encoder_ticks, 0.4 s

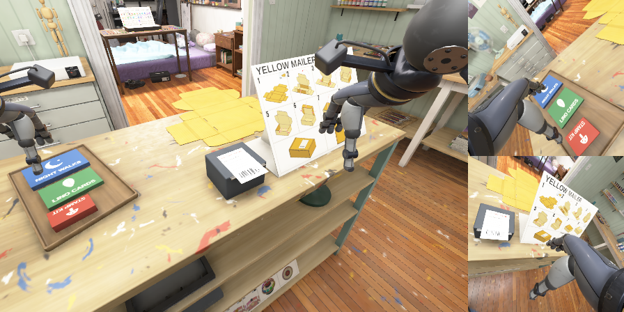R joints 110 52 -75 119 82 -97 66, 474 -187 191, 0 0 -100, 100 0 0, 96, tips 15 -12 123, 21 106 124, 4 106 125, -13 107 122, -28 104 102. L joints 79 70 -48 111 63 -102 56, 509 405 145, 0 0 -100, -89 -46 0, 96, tips 15 12 123, 21 -106 124, 4 -106 125, -13 -107 122, -28 -104 102. Torso joints 532. Base. Head 0 37. Camera 137 0 418, 80 0 -60, 0 -100 0
3300,2642,1199,3408,2980,949,2794,96,15,-12,123,21,106,124,4,106,125,-13,107,122,-28,104,102,2943,2847,1498,3309,2762,883,2682,96,15,12,123,21,-106,124,4,-106,125,-13,-107,122,-28,-104,102,532,0,0,2048,2050,2470

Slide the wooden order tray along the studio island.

3300,2641,1198,3408,2980,948,2794,96,15,-12,123,21,106,124,4,106,125,-13,107,122,-28,104,102,2856,2992,1496,3335,2745,932,2784,96,15,12,123,21,-106,124,4,-106,125,-13,-107,122,-28,-104,102,532,0,0,2048,2050,2470
